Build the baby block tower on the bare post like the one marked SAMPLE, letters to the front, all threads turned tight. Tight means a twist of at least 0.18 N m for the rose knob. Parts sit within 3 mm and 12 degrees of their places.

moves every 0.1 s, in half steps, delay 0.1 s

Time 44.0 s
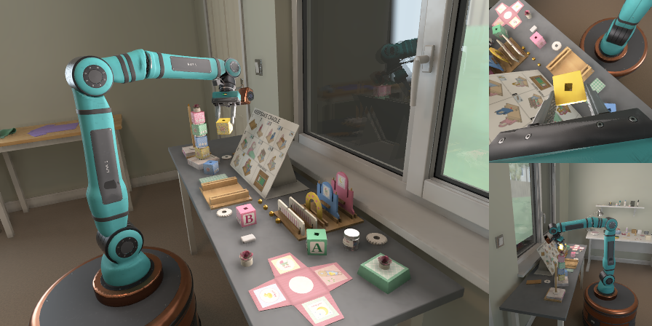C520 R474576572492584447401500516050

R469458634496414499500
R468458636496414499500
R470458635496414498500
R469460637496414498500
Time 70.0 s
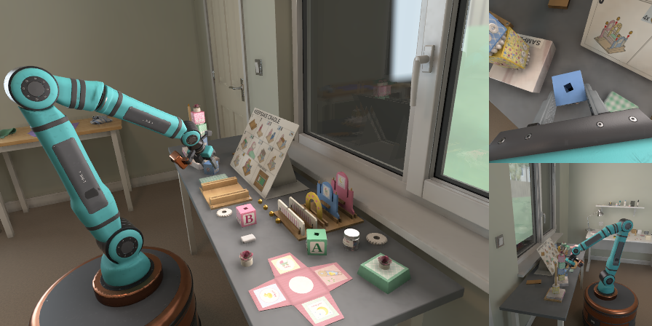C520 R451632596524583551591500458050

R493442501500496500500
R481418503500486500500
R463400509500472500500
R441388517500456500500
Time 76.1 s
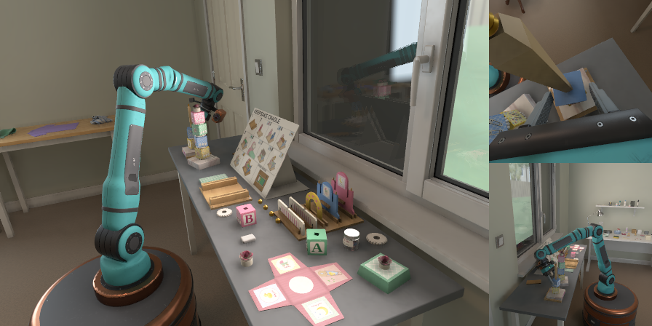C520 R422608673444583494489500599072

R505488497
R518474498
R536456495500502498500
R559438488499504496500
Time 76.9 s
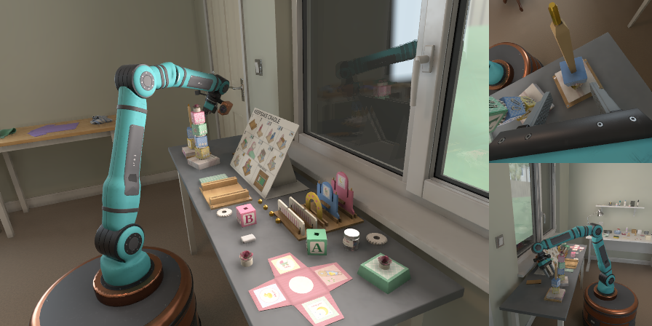C520 R435597669447585496493500600072

R606480381499526477503
R596490370499528479500
R579500358499530481500
R562506349497532486500
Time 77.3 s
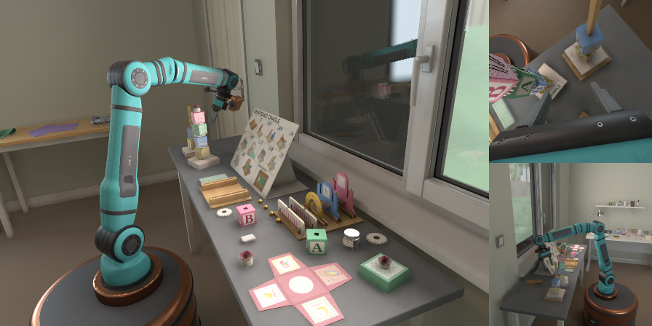C520 R453593651457590503507500600075

R544512343497534490500
R531518340498534494500
R522522339498534497500
R519526338500534500500
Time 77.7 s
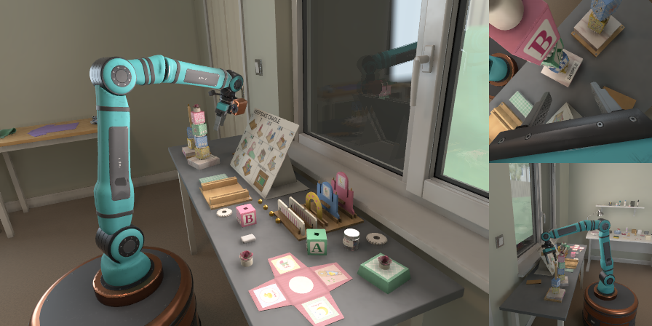C520 R462595627463593510526500597075

R517528339499536501500
R514528340500536503500
R513528341500536503500
R513530341502534504500
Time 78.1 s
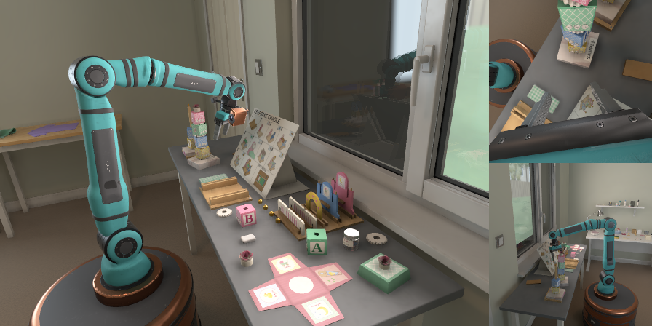C520 R465600601465592517545500589075

R513530341502534504500
R512530342502534504500
R511530340501534503500
R510532341501534503500
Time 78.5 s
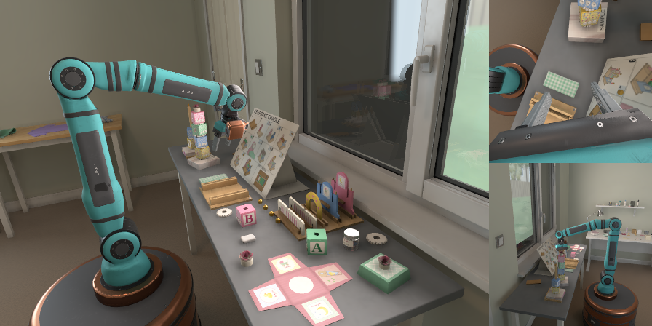C520 R468604575467591526561500579075

R512532341501536503500
R511532341503536503500
R512532342503536503500
R510534343503534503500
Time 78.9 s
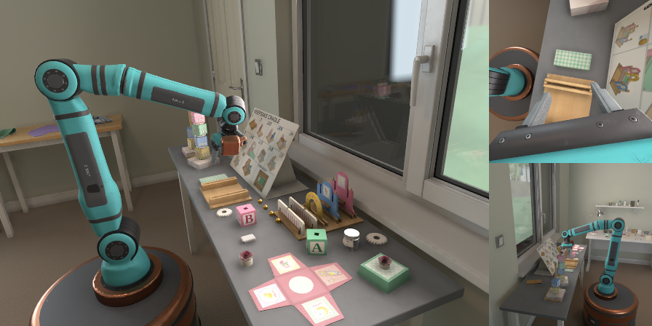C520 R470610549471590534576500565075

R512536343501534502500
R511538342501534502500
R510542345504536503500
R508550350504536503500
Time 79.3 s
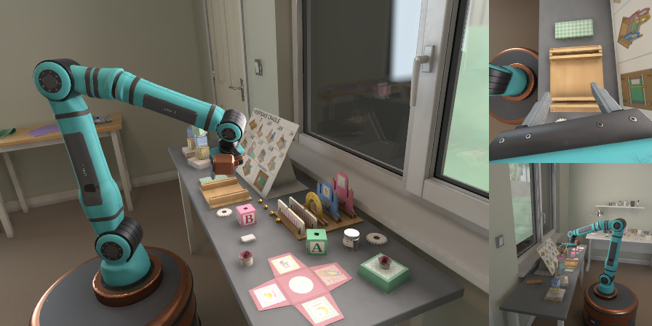C520 R473615523477588541587500549075

R505560370504534502500
R501572402502528502500
R497572442500520502500
R494560480
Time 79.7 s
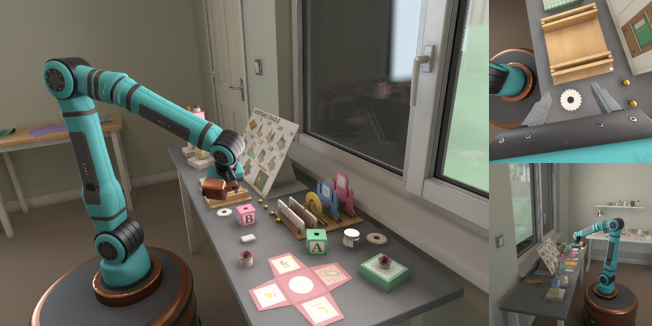C520 R474625501485586548595500531075

R492540502
R494522508
hold
hold
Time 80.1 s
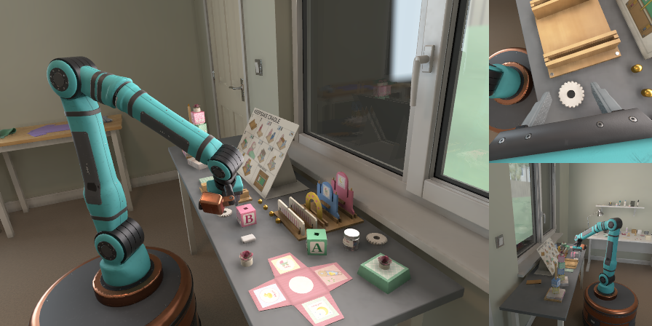C520 R473633499486586548596500526075

hold
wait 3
R496496502
hold
hold
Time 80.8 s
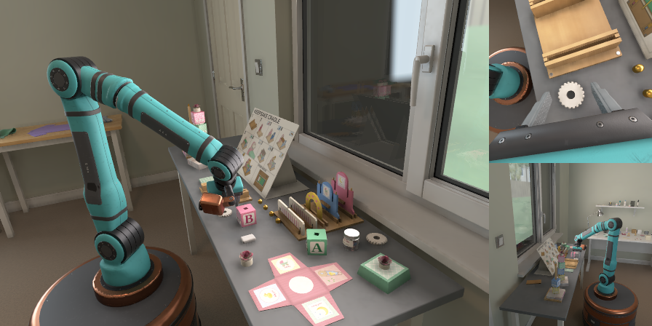C520 R473633500486587548596501526075

hold
hold
R496510500
R494522498
R494528498
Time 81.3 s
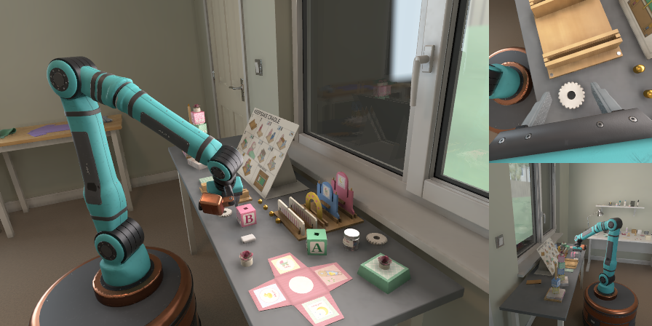C520 R473634500486587548596501526075

R496524500
R496516500500500498500
hold
hold
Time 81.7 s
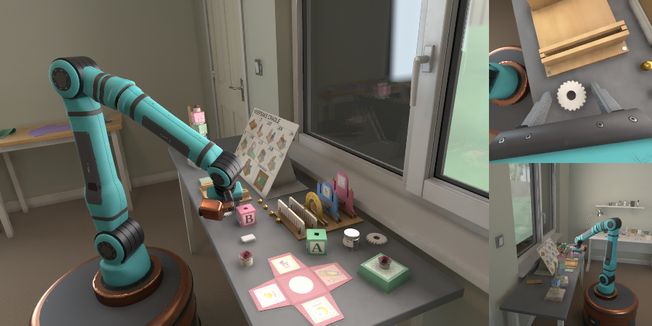C520 R473638499487587548596500526075

R498498500
hold
hold
R498498500500500500469
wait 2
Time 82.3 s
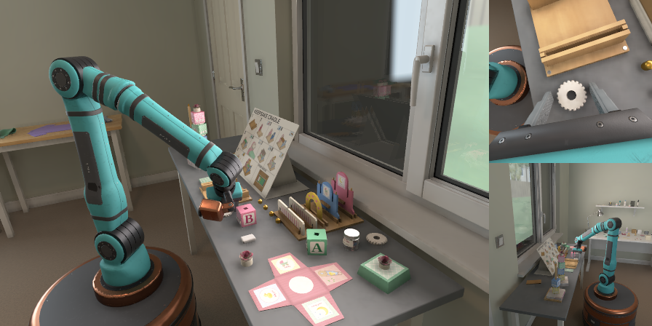C520 R472638499487587548596500526058

hold
R498488500
R498470500
R494442506
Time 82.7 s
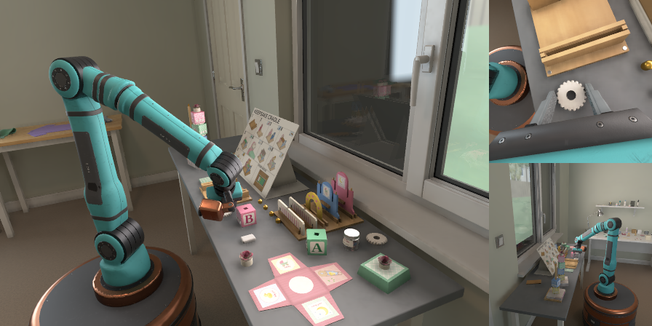C520 R472638499487587548596500526055

R489416519500502500500
R477400542
R463394571500504500500
R449400596500506500500
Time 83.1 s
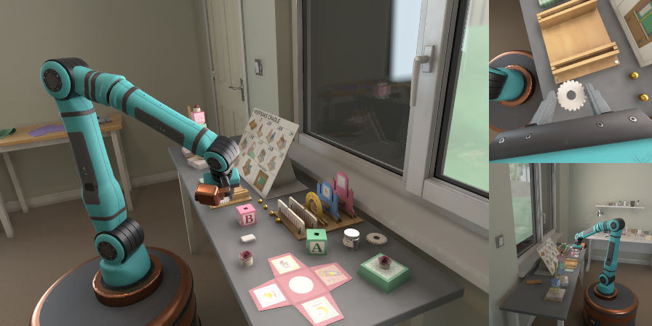C520 R470625503487587548597500525055

R441408613502506500500
R435418624502506500500
R433424630502506500500
R432428632502506500500
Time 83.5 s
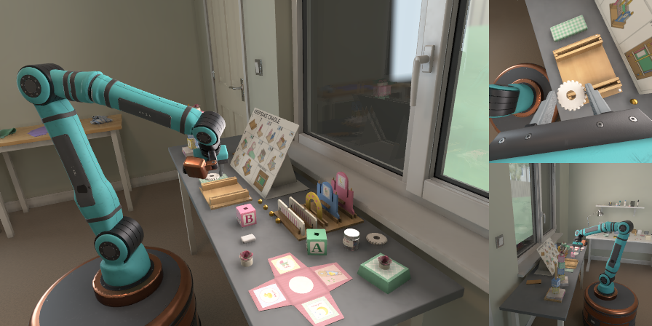C520 R461610522489587548598500522055

R431432631502506500500
R433434632502506500500
R434436631504506499500
R435438629504506499500
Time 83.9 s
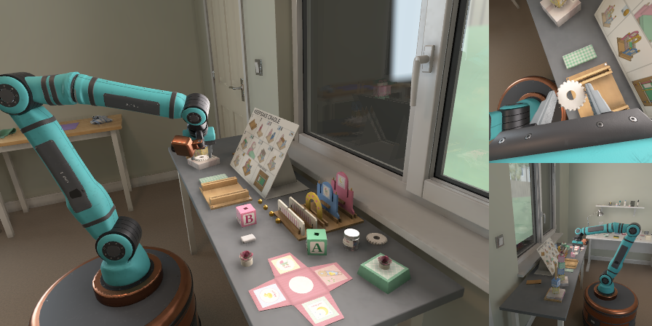C520 R451599543491587548598500518055

R436440626504508501500
R437442623
R440442621502506502500
R440442622502506500500
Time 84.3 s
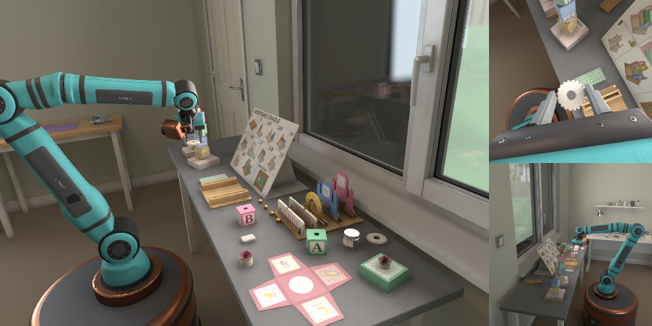C520 R440590564493587548599500514055

R439442623502506500500
R439442626502506500500
R441444627502506501500
R441442630502506501500
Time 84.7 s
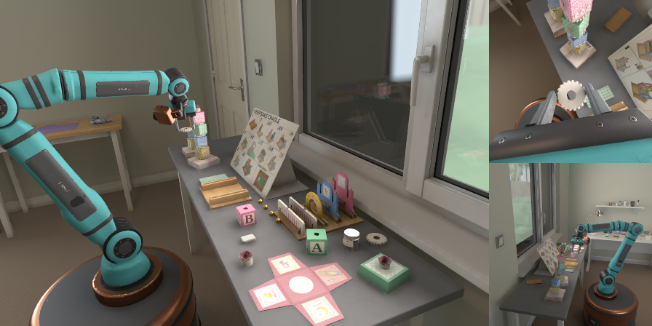C520 R431581584495587548599499511055

R442444635502506501500
R442444640
R449446645502506501500
R454450651
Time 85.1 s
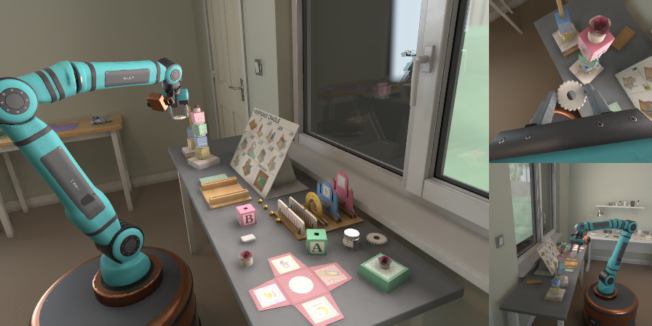C520 R422571605497587548600500507055

R468458655502506501500
R485470659
R505480661504506499500
R520488659
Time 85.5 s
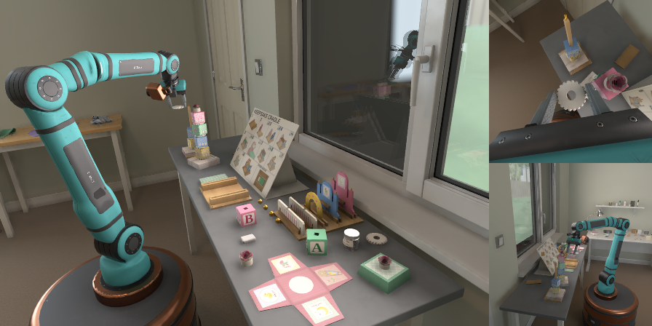C520 R417565630498587549600500504055

R528494648502504499500
R528496630503504501500
R526498601
R518498572
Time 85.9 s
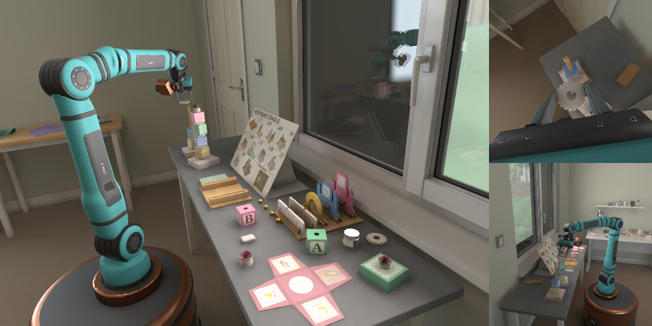C520 R421564654499587549600500501055

R512498542502502499500
hold
hold
R500496500
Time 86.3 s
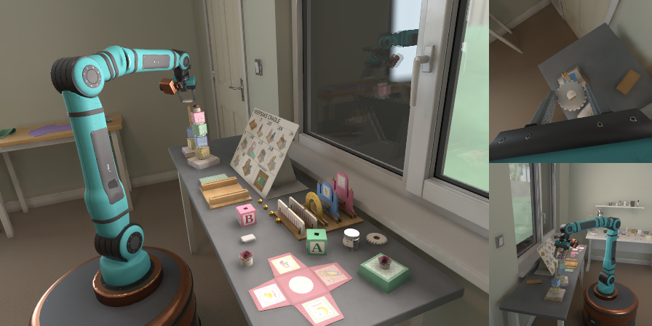C520 R423564662500587550600500500055

hold
hold
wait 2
R500496494
hold
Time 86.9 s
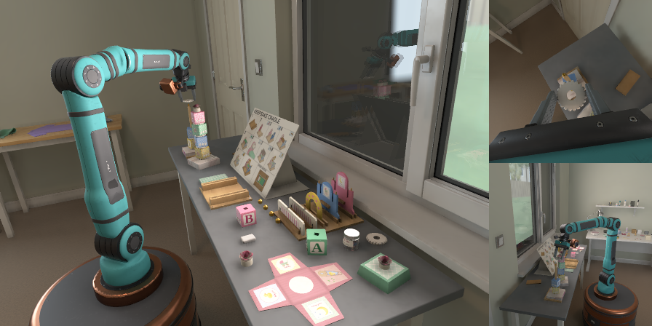C520 R424564662500587550600500500055

hold
hold
hold
R496498512
R492498530
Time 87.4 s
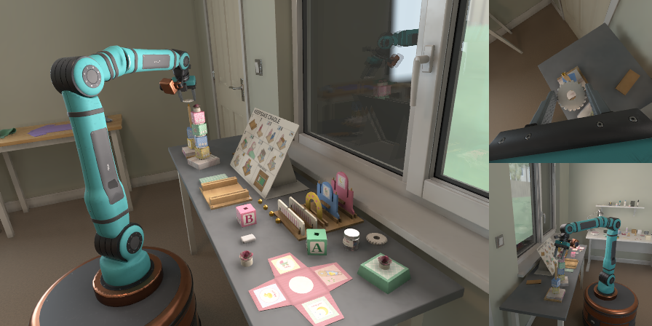C520 R424564662500587550600500500055

R487502549
R485506560
R485512554
R489516540
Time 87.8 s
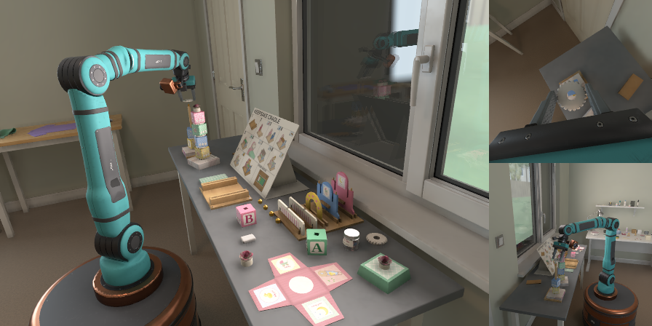C520 R422565670500587550600500500055

R491524522
R494528508
R498532501
R499534498
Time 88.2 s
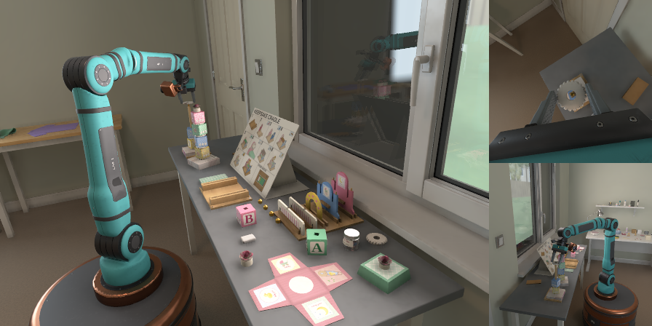C520 R420569674500587550600500500055

R501534497
R499540498
R499552498
R499568498
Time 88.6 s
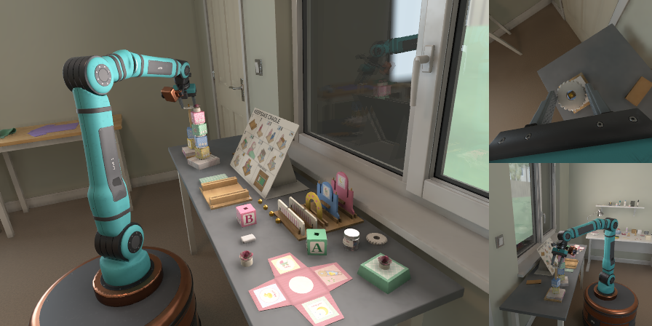C520 R421576674500587550600500500055

R499586496
R499596496
R499594496
R499584496
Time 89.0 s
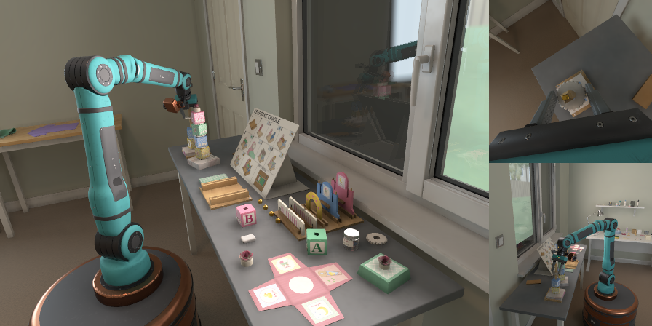C520 R421590674500587550600500500055

R499562496
R499542496
R499522498
hold
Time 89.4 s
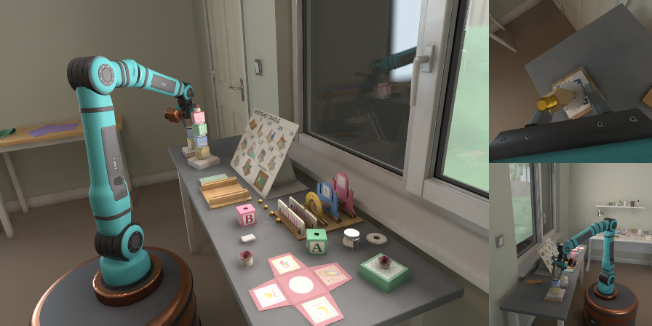C520 R421601674500587550600500500055

R499502498
hold
hold
R499500498500500500519
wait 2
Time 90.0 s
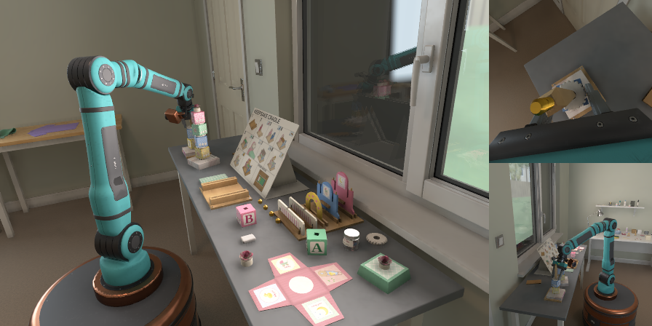C520 R421601674500587550600500500057

hold
R499488492
R500472481
R502448463
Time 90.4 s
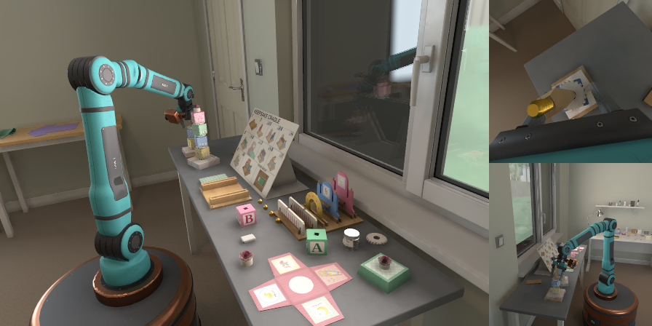C520 R421602674500587550600500500074

R506424445
R516402429
R528388416498498501500
R541380405
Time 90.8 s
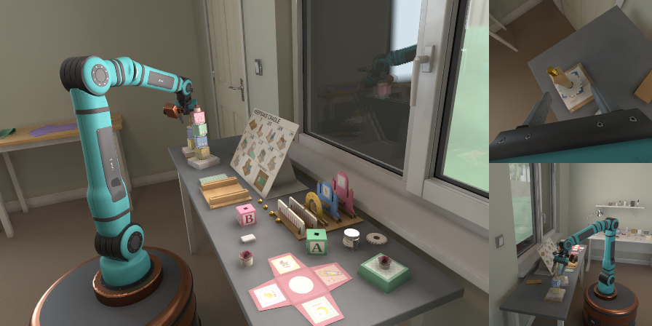C520 R422592667500587550600500500074

R552380398496496499500
R557388392496496499497
R562394387
R563406378496498499500
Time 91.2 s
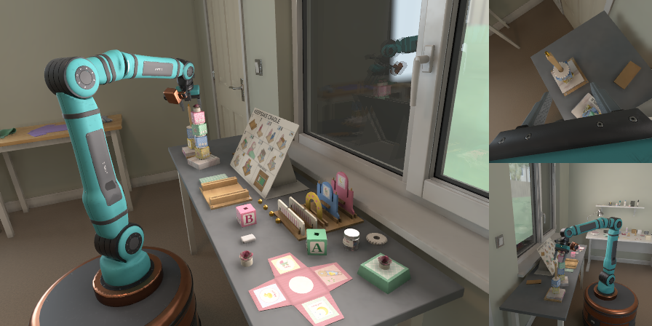C520 R429573651499587548600500502071

R562422368
R562444358496500499500
R564468353
R567490350496502499500
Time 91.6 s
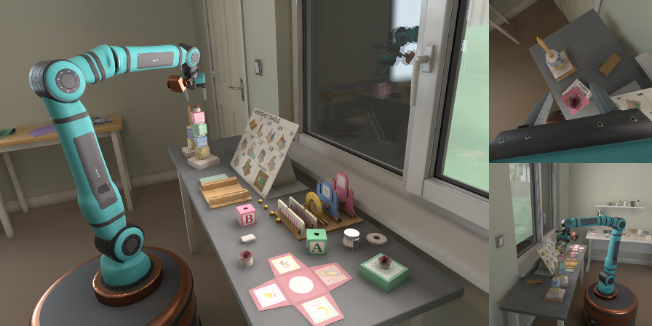C520 R440559630498588547600501503071

R569508350
R571522351495504497500
R571528352
R573534353496504499500
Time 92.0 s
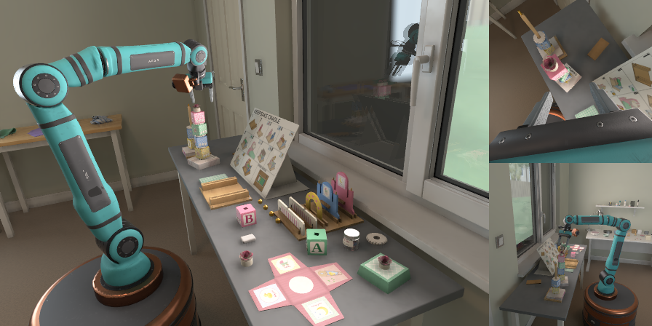C520 R451559606498589546600501503071

R573538353496504499500
R573540353496504499500
R573542355496504499500
R573544356496504500500
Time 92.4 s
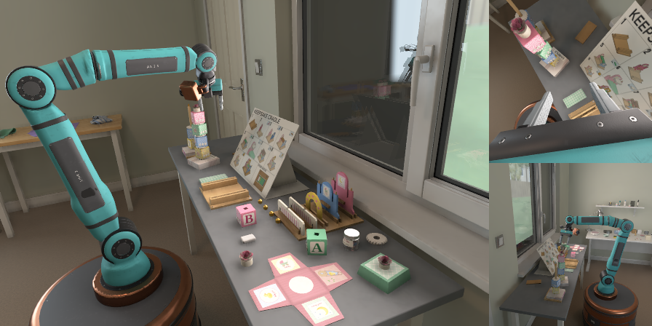C520 R463565582499589545600500501071

R574544355496504500500
R573544354496504500500
R574544353496504500500
R574544355495504498500
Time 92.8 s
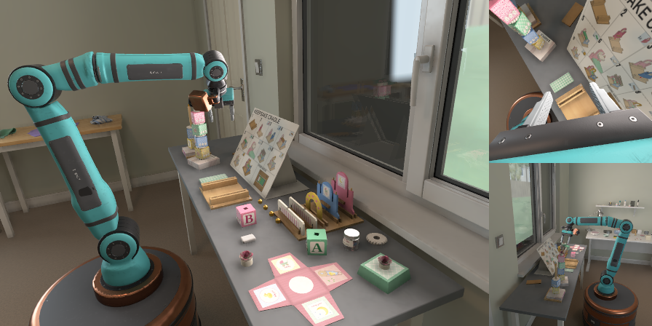C520 R475572559500590544600501499071

R573544354495504498500
R574544355
R573544355496504500500
R574544356496504500500
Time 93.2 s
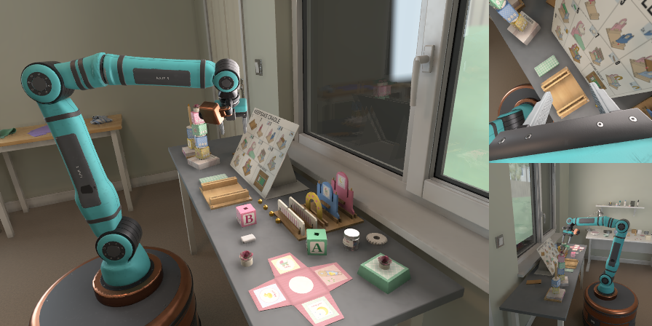C520 R487578536501591542600500498071

R574544356496504500500
R574544354496504500500
R573546354496504500500
R572544353496504500500
